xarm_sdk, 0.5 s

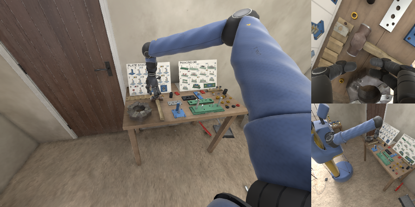R 846 -173 891, -2 0 -100, -92 -38 2, 31, tips 0 -27 159, 15 26 160, -15 26 160. Base. Head -14 38. Camera 141 -26 1379, 76 -19 -62, -24 -97 0
arm.set_servo_cartesian([845.6, -172.5, 890.8, 179.0, 0.5, -67.5])
arm.set_gripper_position(173)
arm.move_thumb(0.0, -27.3, 158.6)
arm.move_index(15.2, 25.9, 160.2)
arm.move_middle(-15.2, 26.4, 160.5)
base.move(0.0, 0.0, 0.0)
head.move(-13.9, 38.0)

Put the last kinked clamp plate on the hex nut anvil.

arm.set_servo_cartesian([888.2, -192.8, 892.3, 178.7, 0.4, -120.4])
arm.move_thumb(0.0, -27.7, 158.6)
arm.move_index(15.2, 26.0, 160.1)
arm.move_middle(-15.2, 26.5, 160.4)
base.move(0.1, 0.0, 0.0)
